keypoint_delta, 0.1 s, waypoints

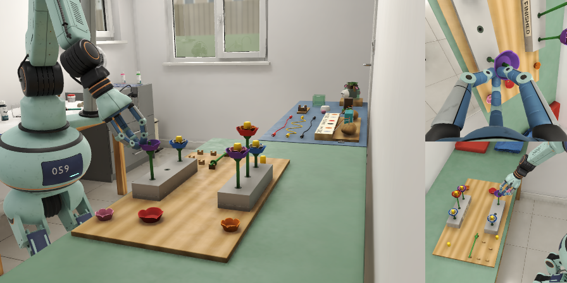R -200 251 1002, 51 86 -2, 39 -25 -89, 1, tips 0 -7 147, 8 5 147, -7 5 147. Base. Camera 406, -1 25 97, 100 3 0

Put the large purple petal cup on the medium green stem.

R501505500501499496497501504t500503499i496496498m503499499 B500500500
